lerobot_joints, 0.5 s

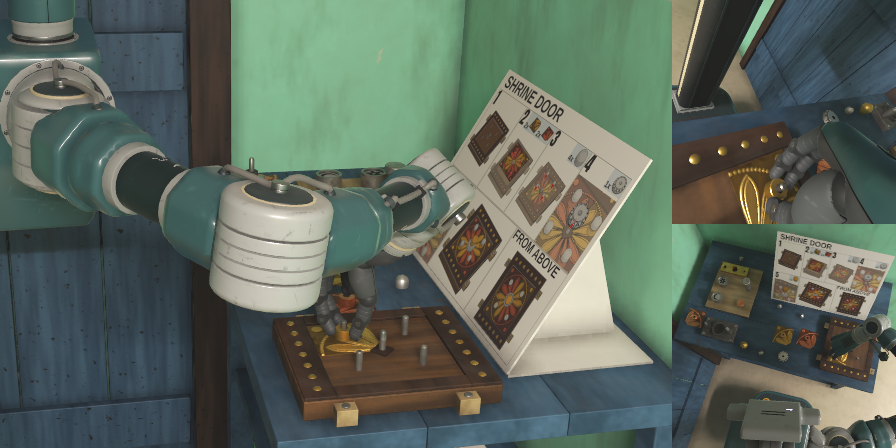R joints 87 65 -96 112 122 -77 -85, 380 -172 42, 1 0 -100, -59 81 -1, 14, tips 15 32 124, 24 61 125, 5 60 125, -10 43 56, -22 42 51. Torso joints 593. Base. Camera 37 -1331 653, 25 89 -37, 97 -26 3
{"j1.pos": 87.3, "j2.pos": 64.9, "j3.pos": -96.4, "j4.pos": 112.1, "j5.pos": 122.3, "j6.pos": -76.8, "j7.pos": -85.5, "grip.pos": 14, "thumb_x.pos": 14.6, "thumb_y.pos": 31.7, "thumb_z.pos": 124.3, "index_x.pos": 24.2, "index_y.pos": 61.1, "index_z.pos": 125.3, "middle_x.pos": 5.4, "middle_y.pos": 59.7, "middle_z.pos": 125.0, "ring_x.pos": -10.0, "ring_y.pos": 42.8, "ring_z.pos": 55.8, "little_x.pos": -21.9, "little_y.pos": 41.7, "little_z.pos": 50.6, "t1.pos": 593.2, "forward.pos": 0.0, "left.pos": 0.0, "turn_left.pos": 0.0}

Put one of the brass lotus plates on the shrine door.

{"j1.pos": 89.7, "j2.pos": 63.8, "j3.pos": -94.1, "j4.pos": 112.1, "j5.pos": 124.7, "j6.pos": -80.7, "j7.pos": -84.3, "grip.pos": 34, "thumb_x.pos": 14.6, "thumb_y.pos": 22.1, "thumb_z.pos": 124.3, "index_x.pos": 24.3, "index_y.pos": 70.6, "index_z.pos": 125.2, "middle_x.pos": 5.4, "middle_y.pos": 69.8, "middle_z.pos": 125.2, "ring_x.pos": -10.0, "ring_y.pos": 41.8, "ring_z.pos": 59.8, "little_x.pos": -21.9, "little_y.pos": 40.7, "little_z.pos": 53.6, "t1.pos": 593.2, "forward.pos": 0.0, "left.pos": 0.0, "turn_left.pos": 0.0}
